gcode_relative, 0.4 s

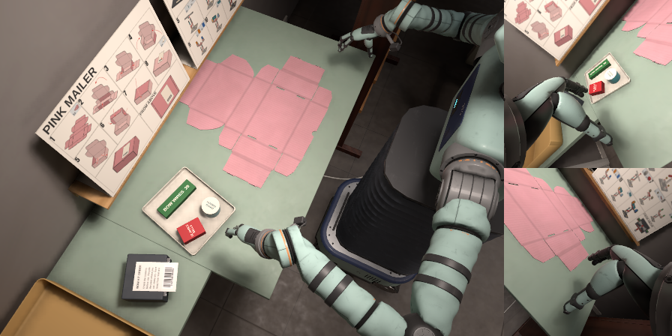R 382 -248 142, 0 0 -100, 98 17 0, 81, tips 13 -10 103, 18 89 104, 3 90 105. L 413 471 184, 0 0 -100, -100 0 0, 81, tips 13 10 103, 18 -89 104, 3 -89 105. Base. Camera 313 684 1178, 17 -36 -92, -90 -44 1

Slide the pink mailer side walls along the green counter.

T1 G91 G1 X39.8 Y10.3 Z-5.5 A0.7 B-2.4 C0.0 S79.8
T1 M100 (thumb) 0.1 7.0 2.0
T1 M100 (index) 0.0 -5.0 1.0
T1 M100 (middle) 0.0 -3.0 0.0
T2 G91 G1 X25.6 Y-31.7 Z-8.4 A-0.3 B-1.8 C-1.5 S75.8
T2 M100 (thumb) 0.0 -10.0 3.0
T2 M100 (index) 0.0 6.0 2.0
T2 M100 (middle) 0.0 4.0 1.0
